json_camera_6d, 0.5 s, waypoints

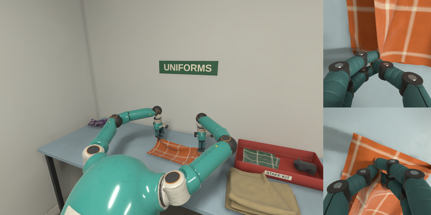R 269 286 1210, 6 92 38, -9 38 -92, 0, tips 0 -7 147, 12 5 147, -12 3 148. L -16 238 1373, 8 91 40, -52 38 -77, 0, tips 0 -1 144, 12 -5 147, -12 -3 147. Base. Camera 735, -3 -95 -32
{"right": {"position": [0.269, 0.286, 1.210], "rotation": [0.994, -0.023, -0.106, -0.089, 0.382, -0.920], "gripper": 0.000, "thumb": [0.000, -0.007, 0.147], "index": [0.012, 0.005, 0.147], "middle": [-0.012, 0.003, 0.148]}, "left": {"position": [-0.016, 0.238, 1.373], "rotation": [0.852, 0.147, -0.503, -0.518, 0.376, -0.768], "gripper": 0.000, "thumb": [0.000, -0.001, 0.144], "index": [0.012, -0.005, 0.147], "middle": [-0.012, -0.003, 0.147]}, "base": [0.000, 0.000, 0.000]}

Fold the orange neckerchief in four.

{"right": {"position": [0.287, 0.313, 1.249], "rotation": [0.998, -0.014, -0.060, -0.052, 0.331, -0.942], "gripper": 0.000, "thumb": [0.000, 0.009, 0.139], "index": [0.012, -0.008, 0.142], "middle": [-0.012, -0.010, 0.141]}, "left": {"position": [0.005, 0.269, 1.417], "rotation": [0.848, 0.149, -0.508, -0.527, 0.333, -0.782], "gripper": 0.000, "thumb": [0.000, -0.015, 0.136], "index": [0.012, 0.010, 0.140], "middle": [-0.012, 0.012, 0.140]}, "base": [0.000, 0.000, 0.000]}
